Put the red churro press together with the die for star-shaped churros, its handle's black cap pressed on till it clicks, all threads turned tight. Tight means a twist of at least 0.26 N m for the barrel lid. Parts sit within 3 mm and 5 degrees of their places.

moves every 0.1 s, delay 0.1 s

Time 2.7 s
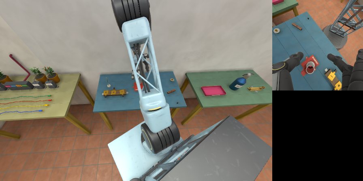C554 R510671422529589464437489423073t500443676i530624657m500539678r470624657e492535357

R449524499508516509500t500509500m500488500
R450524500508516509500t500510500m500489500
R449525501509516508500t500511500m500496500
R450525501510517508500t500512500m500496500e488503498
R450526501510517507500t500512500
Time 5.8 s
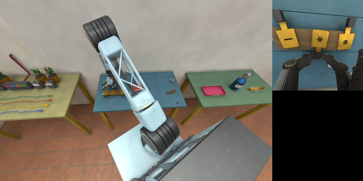C554 R439726426492599508400492494015t500479676i530625657m500518679r470625657e461558363

Rt500527486i500493506m500460476r500493506
Rt500530484i500493506m500457473r500493506
Ri500492506m500456473r500492506
Ri500492506r500492506
R500493499t500528486i500492506r500492506
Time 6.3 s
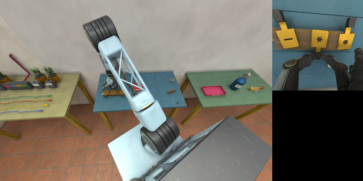C554 R439727426492599508400492494011t500482675i530615665m500516678r470615665e461558363

R501482497i500492505r500492505e500487489
R507472489i500492505r500492505e505477482
R516468477i500492505r500492505e513468478
R522473472500505500500i500492504r500492504e513469477
R519483474499513500500
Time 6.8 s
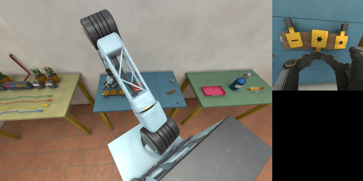C554 R443716420492599508400492495011t500482675i530604672m500516678r470604672e465547354

R515493477499521500500
R514497478499527500500i500495502r500495502
R517497476499531500500
R516498475499532500500
R517499476499532500500
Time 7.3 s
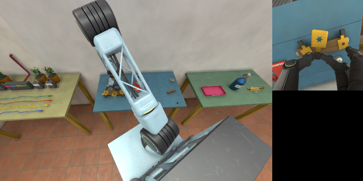C554 R451713408495599510407491536011t500482675i530596676m500516678r470596676e462541345

R518499477499532500500e483497478
R519498478499532500500e483498478
R519498479499532499500e485499479
R521498481499532499500e488499482
R524498483499531500500e488500484
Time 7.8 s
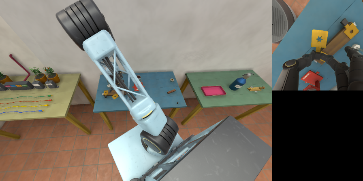C554 R461712397501599511441492580011t500482675i530595676m500516678r470595676e456539335

R525498485500531500500e488501486
R526497488500531500500
R526497490500532499500
R528497493499532499500
R528497496499531499500
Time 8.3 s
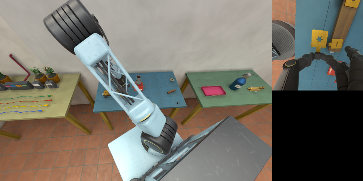C554 R472711390505599509487491599011t500482675i530595676m500516678r470595676e452540331

R529496499500531500500
R529497501500532500500e487511500
R529497503499532499500
R528497505499531499500
R528497507500531499500
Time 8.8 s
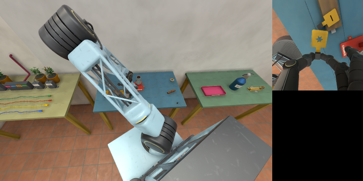C554 R488709390510599503547492588011t500482675i530595676m500516678r470595676e446546331

R529497508500532499500
R528499511499532499500e490520515
R526501514499531500500e490524520
R524503518499531500500
R519506520499531499500
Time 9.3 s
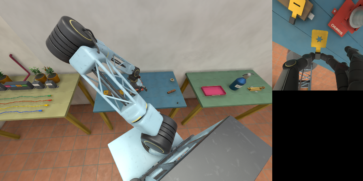C554 R500708394511599497583492555011t500482675i530595676m500516678r470595676e442553337

R513509522499530499500
R508509521500524500500
R504508519501515500500
R501506513501507500500
hold
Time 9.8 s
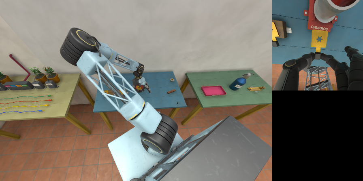C554 R507713405509599491599492512011t500482675i530595676m500516678r470595676e439567349

hold
hold
R500500500500500500500
R500500500
hold
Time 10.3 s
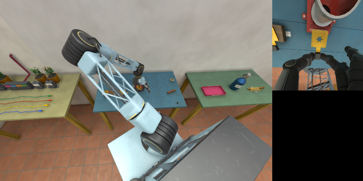C554 R507713406509599491599492511011t500482675i530595676m500516678r470595676e440567350

hold
R500501501501500500500
R500503502502501499500
R500503503503501498500
R499503503e494505497
R500501504e496505500
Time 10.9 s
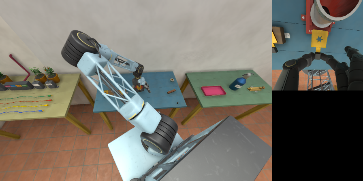C554 R507714406511599494599490510011t500482675i530595676m500516678r470595676e439568349

R500501505
R500500506
R500500505
R500499505
R500499504
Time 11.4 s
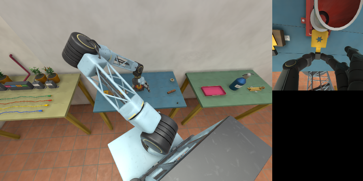C554 R507715409511599494599490510011t500482675i530595676m500516678r470595676e438570350

R500500503
R500500501
hold
hold
R500500506
R499500512
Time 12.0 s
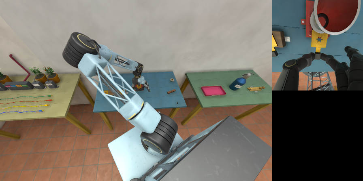C554 R506715410511599494599490510011t500482675i530595676m500516678r470595676e438570351

R499500517
R499499518
R499499518
R499499517
R499500515
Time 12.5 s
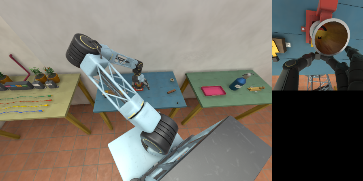C554 R506715418511599494599490510011t500482675i530595676m500516678r470595676e439574355

R499500511e499507503
R499500506
hold
hold
hold
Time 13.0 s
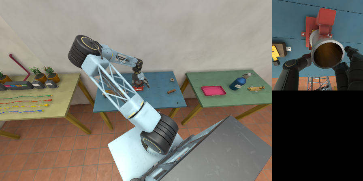C554 R506714422511599494599490510011t500482675i530595676m500516678r470595676e439575356

hold
R500499501t500515494m500476489
R500499500t500499500m500499500
Rm500501500
hold
Rt500500499
R500500500t500499499m500500499
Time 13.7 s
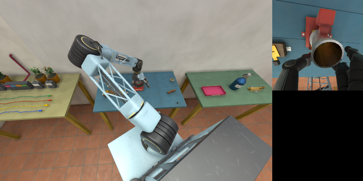C554 R506714422511599494599490510016t500479675i530595676m500519678r470595676e439575355

Rt500495499i500502499m500504499r500502499
Rt500491500i500515492m500508499r500515492
Rt500492501i500517491m500508500r500517491
Rt500496501i500517490m500505500r500517490
R499496495t500500501i500518487m500498500r500518487
R497489487t500508498i500510492m500486496r500510492
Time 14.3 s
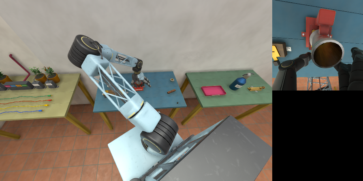C554 R506714421511599494599490510031t500472676i530615665m500526678r470615665e439574355

R488482481502501500500t500502500i500510492m500498500r500510492
R474477480504503501500t500506498i500503497m500493498r500503497
R460477484507504501500t500499501i500504497m500505502r500504497e482478453
R451479491509505501500e478484449
R447483497511505501500
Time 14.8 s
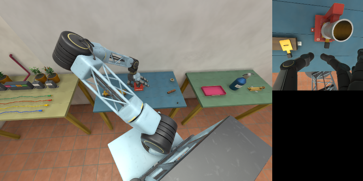C554 R494705414510600501599490505021t500476675i530624657m500520677r470624657e435565342

R445484502512505501500
R445485503513504501500
R444486503514503501500e481498448
R445486504516502501500
R446486505516501500500
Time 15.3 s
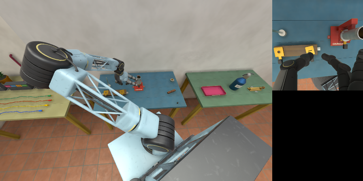C554 R464696416509596525600492495025t500475676i530625657m500523678r470625657e423562311

R446486505517499500500
R445487506518498500500e487509453
R446487507518497501500e488511456
R448488508518496501500e489512462
R453491509518496501500
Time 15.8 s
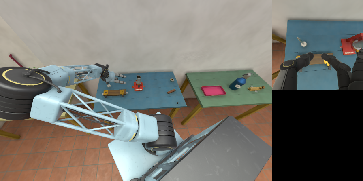C554 R439690420508586550600493496025t500475676i530625657m500523678r470625657e418565292

R459496510517496501500
R468502511513496501500e496507494
R479508512509497501500
R489509510505498501500
hold
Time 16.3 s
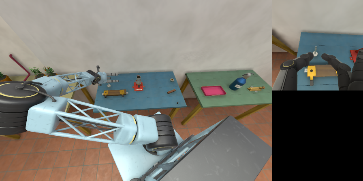C554 R422691426503573568600495501025t500475676i530625657m500523678r470625657e413573284

hold
hold
hold
R500509506
R500517511
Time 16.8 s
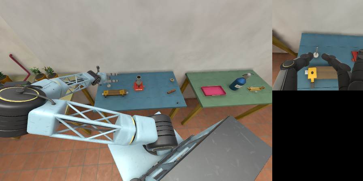C554 R422691427503573569600495501025t500475676i530625657m500523678r470625657e411576284

R500525516
R499525516
R500524516
R500523516t500501500m500499500
R499518513t500504500m500496500
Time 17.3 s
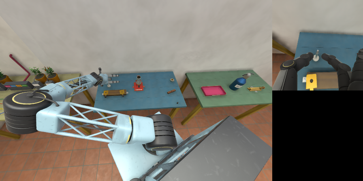C554 R422704435503573568600495501025t500475676i530625657m500523678r470625657e405591290

R500513509
R500507504t500504500m500496500
Rt500504500m500496500
R500500500t500504500m500496500
Rt500504500m500496500
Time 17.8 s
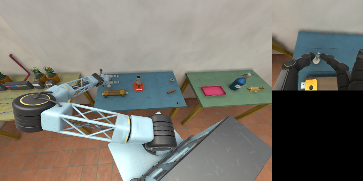C554 R422708437503573569600495501014t500480676i530625657m500517678r470625657e404596292

Rt500504500m500496500
Rt500504500m500496500
Rt500504500m500496500
Rt500501500m500499500
Rt500510495i500498502m500483492r500498502
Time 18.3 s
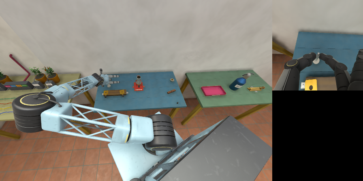C554 R422708437503573569600495501007t500484676i530625657m500514678r470625657e404596292

Rt500521490i500494505m500467482r500494505
Rt500528484i500491508m500458472r500491508
R501493500i500491507m500459474r500491507
R504481501t500528485i500492506m500459474r500492506e506481500
R513469501498499500500i500492506r500492506e512465505
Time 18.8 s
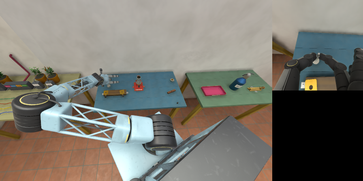C554 R422706437503573569600495501003t500486674i530616664m500512677r470616664e404595292

R526462502494497499500t500527486i500492505r500492505e519453513
R539460502492496499500i500492505r500492505
R548463503492495499500
R552467502493495499500i500493504r500493504
R554470503494496499500e521468521
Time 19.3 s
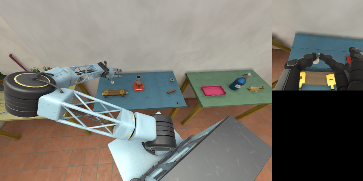C554 R441686438499580560599494509003t500486674i530605672m500512677r470605672e415571300

R554472502496496500500i500494503r500494503e520472519
R555473501497495500500e519475518
R555474499499495500500i500497501r500497501
R556475499500496500500i500496501r500497501
R556477497502496500500i500496501r500496501e518482517
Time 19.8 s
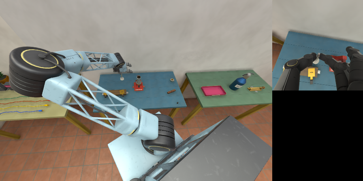C554 R465674437495582557599495516003t500486674i530598675m500512677r470598675e423560307

R557479497503496501500e515487518
R556481496505497501500
R555483496506497501500
R551487495507497501500
R544492496506497502500e511500527
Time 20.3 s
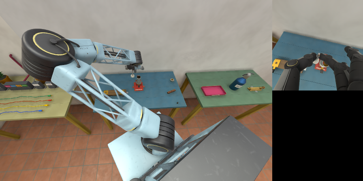C554 R495664435489577563597495523003t500486674i530595676m500512677r470595676e433552319

R533500497505498502500
R522508498503499501500
R511510499
R504506499
R501502500
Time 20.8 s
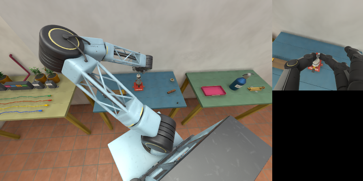C554 R505666434486573567597495525003t500486674i530595676m500512677r470595676e435555328

hold
hold
hold
R500501500501500499500
R500503500501500498500
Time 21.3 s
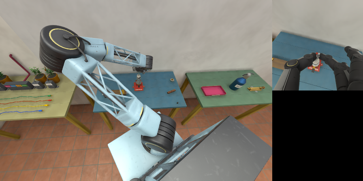C554 R505666434487573567597495525003t500486674i530595676m500512677r470595676e434556329

R499505500
R500505500
R501505500
R500505500
R499504500
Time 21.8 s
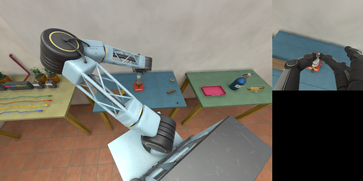C554 R505668434488573567597493525003t500486674i530595676m500512677r470595676e433558329

R500504500
hold
hold
hold
R500509500
R500518500
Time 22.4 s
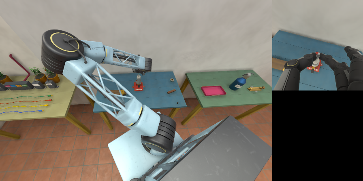C554 R505670434488573567597493525003t500486674i530595676m500512677r470595676e433559330

R500527500
R500529500e489528516
R500530499
R500528500t500520490m500467481
R501522500t500507497m500488495
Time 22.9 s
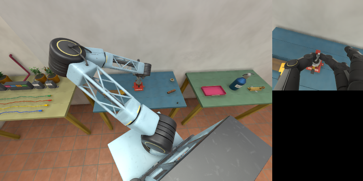C554 R505683434488573567597493525003t500486674i530595676m500512677r470595676e428572339

R501516500t500499500m500500501
R500509499m500501500
hold
R500500500t500499500m500500499
Rt500497500i500502499m500502500r500502499
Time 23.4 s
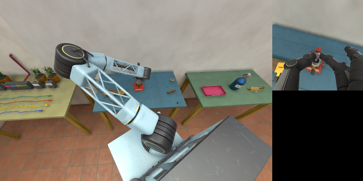C554 R505689434488573567597493525007t500484675i530595676m500514678r470595676e427576341

Rt500492500i500511495m500508500r500511495
Rt500487500i500516491m500513500r500516491
Rt500490501i500521488m500510500r500521488
Rt500494501i500519487m500505501r500519487
Ri500514490r500514490
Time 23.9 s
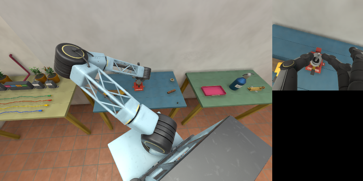C554 R505689434488573567597493525029t500473675i530613666m500525678r470613666e427576341

R503496495i500508493r500508493
R508490487
R518487484499495499500t500496500i500503498m500504500r500503498
R528490487496488498500t500493500m500507500
R535497497494481498500t500490500m500511500e531507550
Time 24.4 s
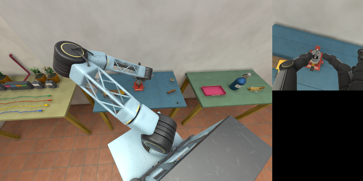C554 R510685430486574566596492529033t500471676i530624657m500527678r470624657e432572345

R538502504493479498500t500488500m500512500e535517558
R537507508492478497500e539520558
R538509512492477496500e544517555
R540510514493475496500e547520554
R542513516493474495500e547525551
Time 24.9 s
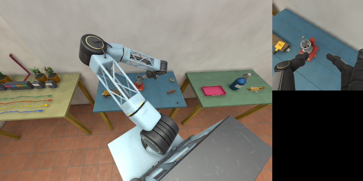C554 R526687431470581550581493559057t500459676i530625657m500540679r470625657e447579366

R544513516493472493500e547528546
R545514517493471492500e544529540
R545514518494471492500e541531535
R544514518495472491500e538531530
R544513518497472490500e534530525
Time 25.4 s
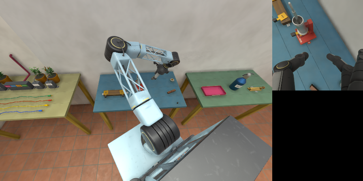C554 R549695440462591519538496592059t500458676i530625657m500540678r470625657e473596391

R543513517498472490500e531529521
R544515517498472490500e529529518
R543515517499472490500e529527516
R543514517501472490500e525526513
R543514516502471489500e523524511
